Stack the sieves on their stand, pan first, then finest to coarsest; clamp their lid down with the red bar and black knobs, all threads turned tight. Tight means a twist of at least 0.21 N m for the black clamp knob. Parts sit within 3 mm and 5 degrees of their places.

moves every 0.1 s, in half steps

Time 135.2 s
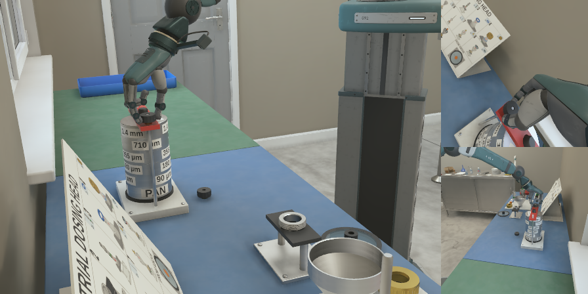C519 R460566498500600500419500441016t515524624i515566625m506543573e546478565

Rt501507499i501496499m500500497
Rm500500497
Rm500500497
Rm500500497
Rt501513497i501488497m500500501
Rt500500499i500500499m500500503
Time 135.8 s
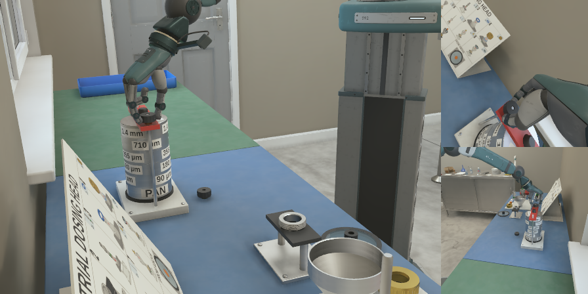C519 R460566498500600500419500441016t515525624i516567625m506543569e546478565

Rt499495500i500505500m500500504
Rt495496500i504504500m500501504
Rt489499500i510501500m500501503
Rt485504500i515496500m500501503
Rt486507500i514493500
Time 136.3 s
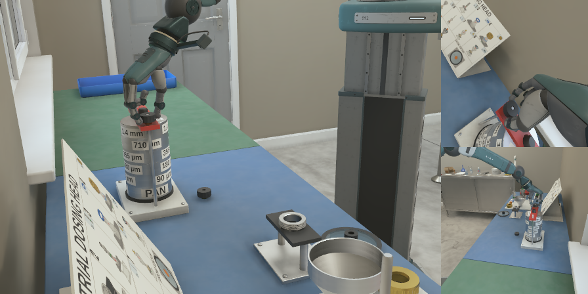C519 R460566498500600500419500441020t505522624i526569625m506544574e546478565

Rt494509500i507492500m500500502
Rt503512500i498489499
Rt509514499i492486497
Rt513510500m500500501
hold
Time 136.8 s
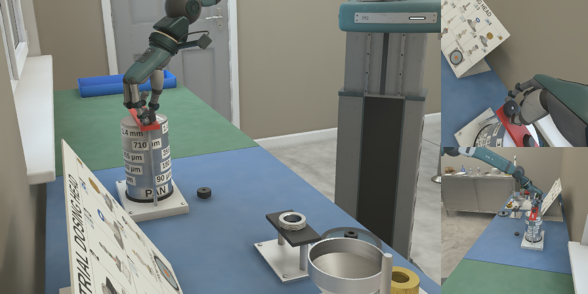C519 R460566498500600500419500441006t500531625i530559625m506544576e546478565

Rt512509499i494491496
Rt512509498i493491496
Rt513510497i492491495
Rt513511497i492490496
Rt514512496i493489496m500500501
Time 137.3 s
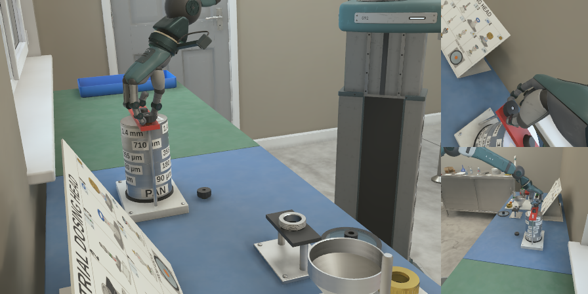C519 R460566498500600500419500441013t507527625i523564625m506544577e546478565

Rt513513496i494488496
Rt511515496
Rt505500500i496502500
Rt503497500i498504500
Rt502495500i499505500
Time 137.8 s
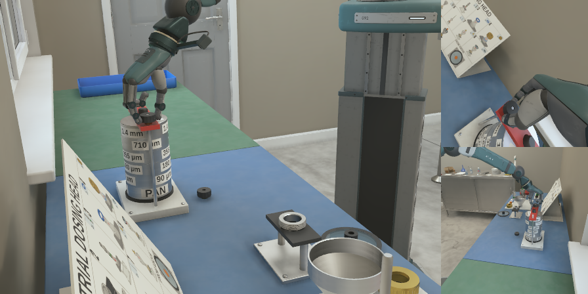C519 R460566498500600500419500441018t516523625i515568626m506544578e546478565

Rt499496500i502504500
Rt492498500i508502500
Rt485503500i514497500
Rt483507500i516493500
Rt489509500i511492500
